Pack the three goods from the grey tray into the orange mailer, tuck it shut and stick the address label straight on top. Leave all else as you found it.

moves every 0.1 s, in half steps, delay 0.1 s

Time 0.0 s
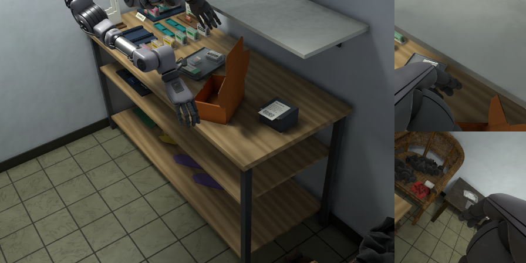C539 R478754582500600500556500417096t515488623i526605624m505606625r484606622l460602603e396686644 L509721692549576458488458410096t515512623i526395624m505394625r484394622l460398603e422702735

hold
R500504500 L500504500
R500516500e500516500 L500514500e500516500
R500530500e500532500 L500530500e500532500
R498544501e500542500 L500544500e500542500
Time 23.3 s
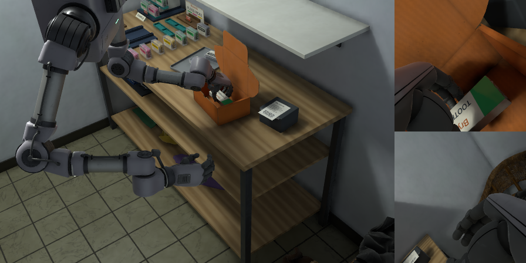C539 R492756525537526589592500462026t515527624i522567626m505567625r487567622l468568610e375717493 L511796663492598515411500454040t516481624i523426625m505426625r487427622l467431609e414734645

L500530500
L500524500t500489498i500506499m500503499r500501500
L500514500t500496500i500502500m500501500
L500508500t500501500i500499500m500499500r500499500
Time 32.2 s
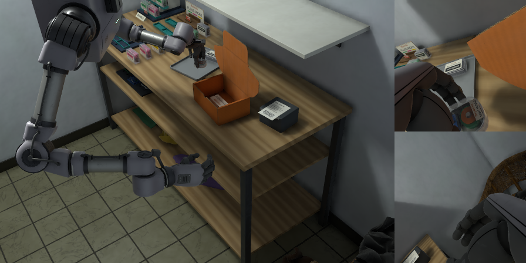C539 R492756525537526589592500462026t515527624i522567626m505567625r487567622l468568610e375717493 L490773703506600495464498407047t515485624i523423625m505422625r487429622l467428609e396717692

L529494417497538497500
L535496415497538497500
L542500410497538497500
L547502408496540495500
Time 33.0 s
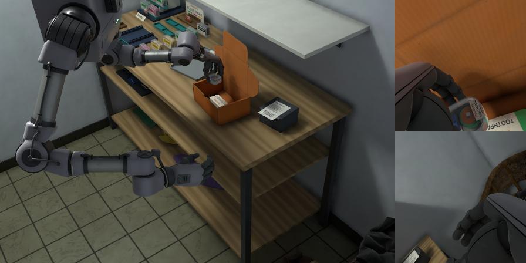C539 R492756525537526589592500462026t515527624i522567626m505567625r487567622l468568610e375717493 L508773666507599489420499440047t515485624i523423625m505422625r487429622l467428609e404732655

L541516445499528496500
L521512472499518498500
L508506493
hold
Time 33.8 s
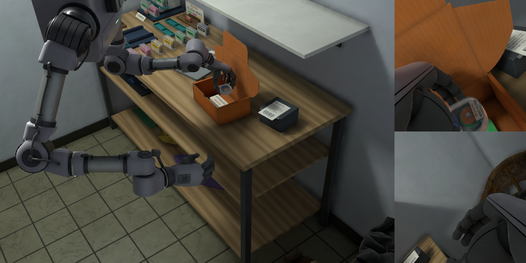C539 R492756525537526589592500462026t515527624i522567626m505567625r487567622l468568610e375717493 L515776656507599488411500454047t515485624i523423625m505422625r487429622l467428609e409733649

L500536500
L498558501
L498568501
L500564500
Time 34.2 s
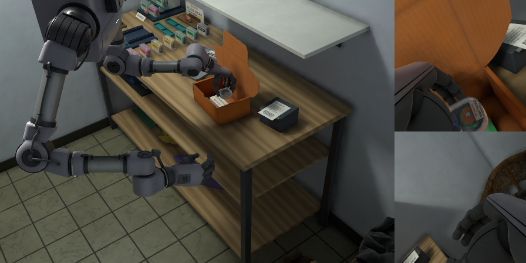C539 R492756525537526589592500462026t515527624i522567626m505567625r487567622l468568610e375717493 L515785656507599488411500454047t515485624i523423625m505422625r487429622l467428609e409733649

L500550500
L500538500
L500528500t501489499i500506499m500505499
L500518500t500496500i500502500m500502500
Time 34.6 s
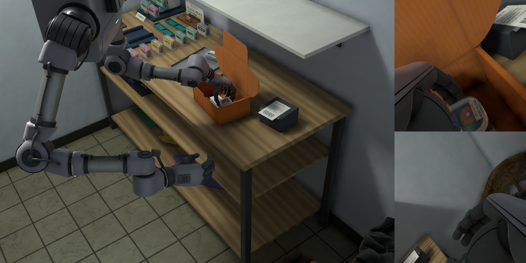C539 R492756525537526589592500462026t515527624i522567626m505567625r487567622l468568610e375717493 L515795656507599488411500454047t515485624i523423625m505422625r487429622l467428609e410734649

L500508500t500501500i500499500m500499500
Lr500499500l500499500
Li500499500m500499500r500498500l500498500
Lt500501500i500499500m500499500r500498500
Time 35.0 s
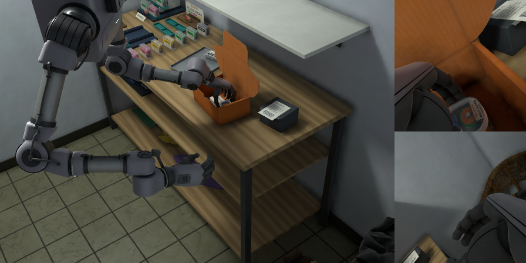C539 R492756525537526589592500462026t515527624i522567626m505567625r487567622l468568610e375717493 L515797656507599488411501454051t515487624i523421626m505420626r487428622l467428609e410734649

Lt500503500i500497500m500497500r500496500l499497500
Lt500506500i501494500m500494500r499492500l498492500
Lt500504500m500496500r499490500l498490500
Lr499491500l499494500
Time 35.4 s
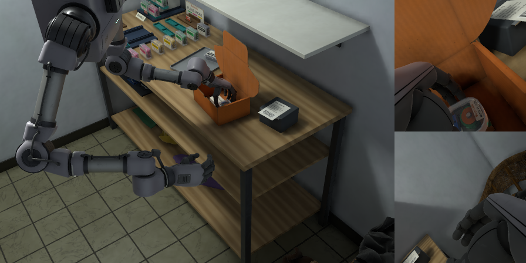C539 R492756525537526589592500462026t515527624i522567626m505567625r487567622l468568610e375717493 L515797656507599488411501454061t515491625i524416626m505415626r486420622l465419609e410734649

L500492500l499497500
L500476500l499497500
L500454500
L500438500l500499500
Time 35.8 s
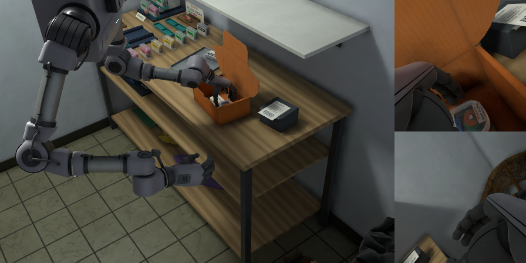C539 R492756525537526589592500462026t515527624i522567626m505567625r487567622l468568610e375717493 L515792656507599488411501454062t515492624i524415626m505415626r486415622l464414609e409734649

L494436507501498502500t500503500i500497500m500496500r500496500l500499501
L485450517505494502500i500496500
L468464539510492503500
L447472562512490502500l500498499
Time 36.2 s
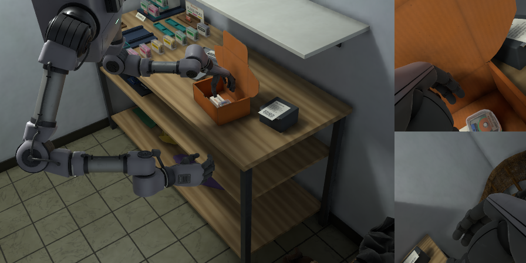C539 R492756525537526589592500462026t515527624i522567626m505567625r487567622l468568610e375717493 L512781660506599491413501451068t515494624i524412626m505412626r486412622l464413610e406733651

L437476579512488502500
L433480587513488501500
L438484587513488501500l500499500
L443488589513488501500
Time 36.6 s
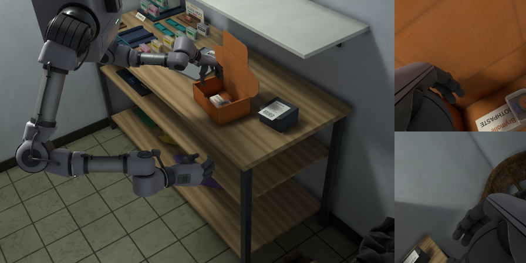C539 R492756525537526589592500462026t515527624i522567626m505567625r487567622l468568610e375716493 L499777677506600501417505444068t515495624i524411626m505412626r485411622l463411609e393727668

L448492596514486503500
L455496602514486503500
L464500603512488502500
L471504606512488502500
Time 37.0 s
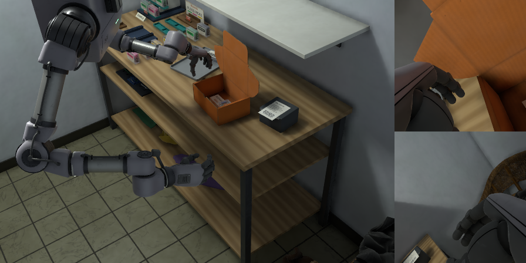C539 R492756525537526589592500462026t515527624i522567626m505567625r487567622l468568610e375716493 L489776699504599510423509437068t515495624i524411626m505412626r485411622l463411609e388714691

L482508606512488502500
L492512609512488502500
L504514608510490503500
L517516607507490501500
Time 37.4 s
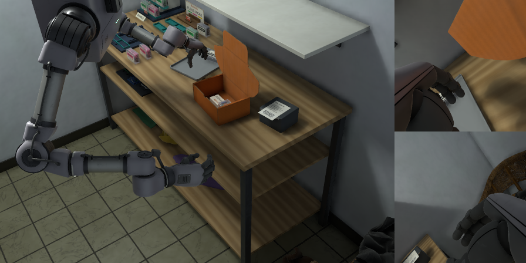C539 R492756525537526589592500462026t515527624i522567626m505567625r487567622l468568610e375716493 L487778721501599517428513432068t515495624i524411626m505412626r485411622l463411609e393701708

L528518607505492502500
L534518601503492503500
L540520600503492503500
L548522599503494501500
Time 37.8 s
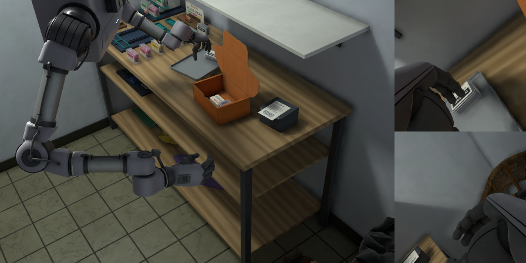C539 R492756525537526589592500462026t515527624i522567626m505567625r487567622l468568610e375717493 L493782743498598519432513428068t515495624i524411626m505412626r485411622l463411609e404700712

L555520594503494501500
L557520589503494501500
L550518571503496501500
L537518550503496501500
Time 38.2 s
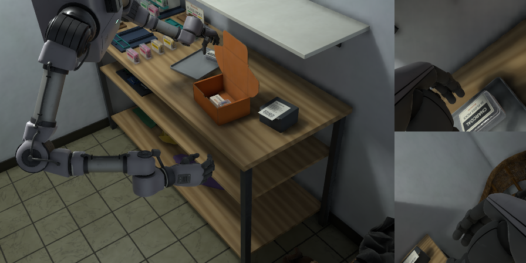C539 R492756525537526589592500462026t515527624i522567626m505567625r487567622l468568610e375717493 L504786762497598520434513426068t515495624i524411626m505412626r485411622l463411609e419708708

L521512526
L509508507503498501500
hold
hold
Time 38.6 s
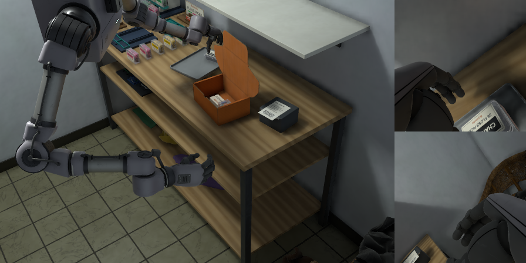C539 R492756525537526589592500462026t515527624i522567626m505567625r487567622l468568610e375717493 L507787766496598521436514425068t515495624i524411626m505412626r485411622l463411609e425711706

hold
L498516501t500502500i500499500m500498500r500498500l500499500
L499532503
L499546503i500499500l500499500
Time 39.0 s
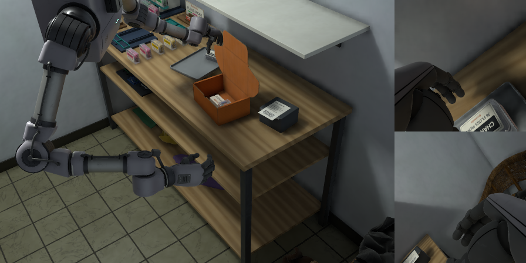C539 R492756525537526589592500462026t515527624i522567626m505567625r487567622l468568610e375717493 L506790766495598521436514425071t515496624i524411626m505410626r485410622l463410609e426712703

L499550503500502500500t500499500i500501500m500502500r500502500l501503501
L498548501t501496500i500504500m500505500r500505500l501505501
L499538498l501505500
L502520499t500496500i500504500m500505500r500505500l501504500
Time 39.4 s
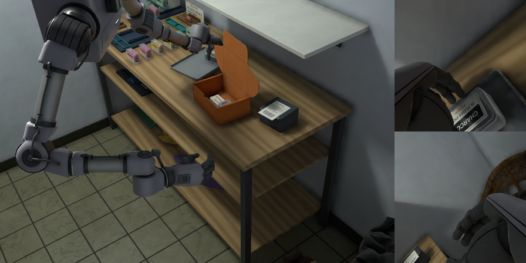C539 R492756525537526589592500462026t515527624i522567626m505567625r487567622l468568610e375717493 L506800767496598521435513425065t515493624i524414626m505414626r486414622l464416610e434716697

L500508500t500496500i500504500m500505500r500505500l501503500
Lt500496500i500504500m500505500r500505500l501504500
Lt500496500i500504500m500505500r500505500
Lt500496500i500505500m500506500r500505500l501503500
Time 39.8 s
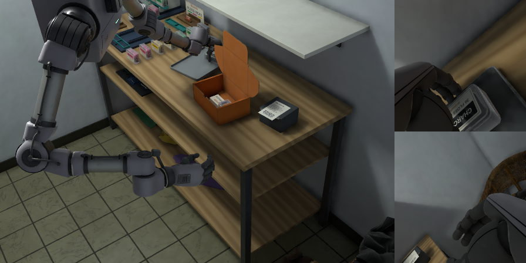C539 R492756525537526589592500462026t515527624i522567626m505567625r487567622l468568610e375717493 L506801766496598521435514425056t515490624i524418626m505419626r486419622l465420610e435717697

Lt500501500i500505500m500500499r500500499l501504500
Li500505500r500499500
Lt500494500i500501500m500502500r500501500l501504500
Lt501487499i500503499m500504500r500501500
